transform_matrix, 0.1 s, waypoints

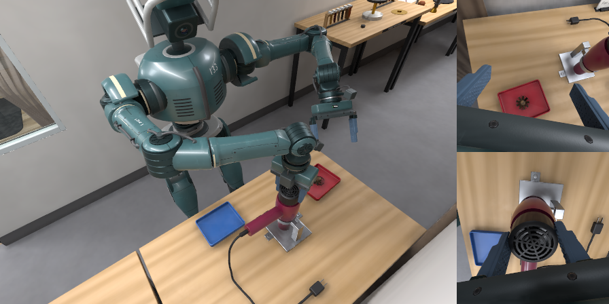R 491 57 196, 0 0 -100, 95 30 0, 59. L 453 280 235, 59 -30 -75, -45 -89 0, 110. Base. Camera 765 -290 812, -60 35 -72, 56 82 -7
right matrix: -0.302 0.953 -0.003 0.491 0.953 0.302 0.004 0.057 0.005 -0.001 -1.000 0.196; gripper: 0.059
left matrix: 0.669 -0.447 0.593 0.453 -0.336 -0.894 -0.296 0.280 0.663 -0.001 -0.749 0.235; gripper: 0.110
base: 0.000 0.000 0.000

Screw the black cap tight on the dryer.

right matrix: 0.185 0.983 -0.001 0.495 0.983 -0.185 0.005 0.056 0.005 -0.002 -1.000 0.195; gripper: 0.072
left matrix: 0.670 -0.447 0.592 0.454 -0.336 -0.894 -0.296 0.280 0.662 -0.001 -0.749 0.235
base: 0.001 -0.001 0.000
